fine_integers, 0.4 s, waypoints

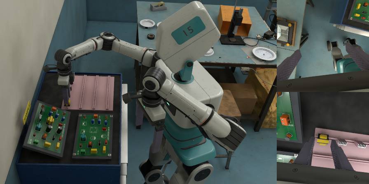R 526 -331 53, 0 0 -100, -38 -93 0, 46. L 364 259 321, 0 0 -100, 0 -100 0, 128. Base. Camera 763 949 1202, -34 -68 -65, -91 40 7
52637,-33063,5272,-30824,6032,-63,4591,36404,25882,32142,31395,30,1,12800,0,0,0

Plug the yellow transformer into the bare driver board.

52686,-32996,3468,-30827,6019,-54,4591,36436,25867,32146,31395,30,-2,12800,2,2,0
